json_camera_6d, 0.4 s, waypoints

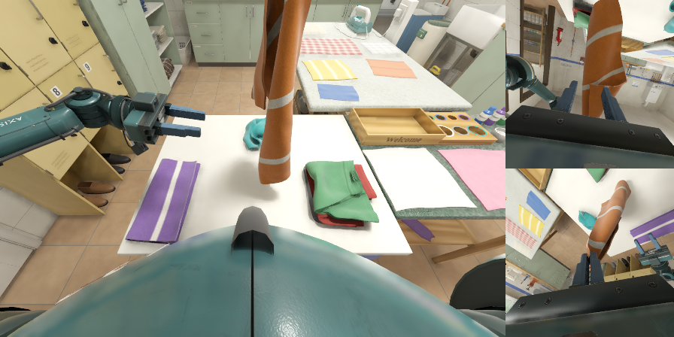R 68 -275 209, -3 19 98, -52 84 -17, 4. L -119 -97 396, 99 11 13, 1 -78 62, 45. Base. Head 0 52. Camera 1335, 0 -62 -78
{"right": {"position": [0.068, -0.275, 0.209], "rotation": [0.856, 0.513, -0.069, -0.517, 0.838, -0.175], "gripper": 0.004}, "left": {"position": [-0.119, -0.097, 0.396], "rotation": [-0.168, 0.612, 0.773, 0.006, -0.783, 0.622], "gripper": 0.045}, "base": [0.000, 0.000, 0.000], "head": [-0.001, 0.901]}

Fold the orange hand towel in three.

{"right": {"position": [0.068, -0.275, 0.209], "rotation": [0.856, 0.512, -0.068, -0.515, 0.839, -0.176], "gripper": 0.000}, "left": {"position": [-0.119, -0.097, 0.396], "rotation": [-0.168, 0.612, 0.773, 0.006, -0.783, 0.622], "gripper": 0.045}, "base": [0.000, 0.000, 0.000], "head": [-0.001, 0.901]}
